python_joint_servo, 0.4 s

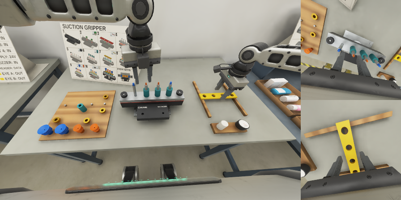R joints 100 66 -116 92 94 -73 -65, 447 -387 38, 0 0 -100, 100 0 0, 54. L joints 109 16 -100 95 107 -84 86, 414 7 172, 0 -1 -100, 17 -99 1, 37. Torso joints 387. Base. Head -3 52. Camera 115 -4 425, 61 -3 -79, -5 -100 0
right.servo_j([1.742, 1.149, -2.017, 1.610, 1.633, -1.276, -1.134])
right.gripper.move(0.054)
left.servo_j([1.896, 0.273, -1.740, 1.651, 1.875, -1.464, 1.504])
left.gripper.move(0.037)
torso.move(0.387)
base.move(0.000, 0.000, 0.000)
head.move(-0.053, 0.909)

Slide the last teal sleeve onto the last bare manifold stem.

right.servo_j([1.743, 1.149, -2.017, 1.610, 1.633, -1.276, -1.133])
left.servo_j([1.975, 0.495, -1.710, 1.766, 1.931, -1.559, 1.373])
head.move(-0.053, 0.908)
